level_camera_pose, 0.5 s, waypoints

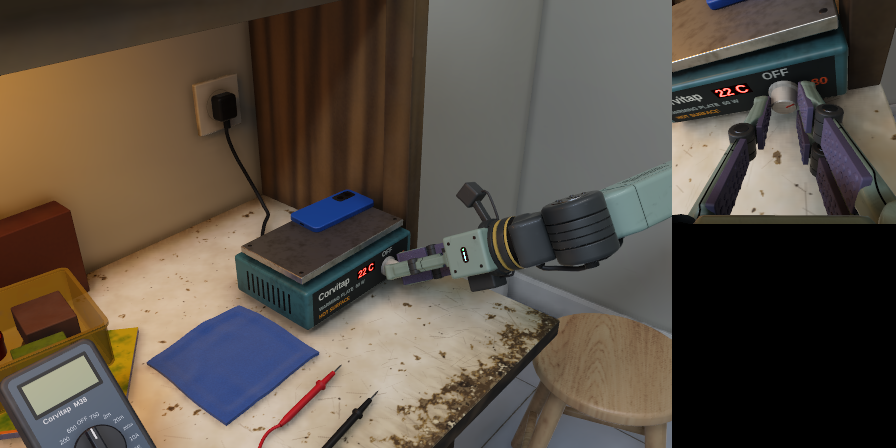R 84 483 742, -73 50 46, 65 30 70, 22. Camera 523, -1 49 87, 100 2 0
R521621436427550546565530570022

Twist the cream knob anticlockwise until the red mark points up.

R521621435440553560568495573014
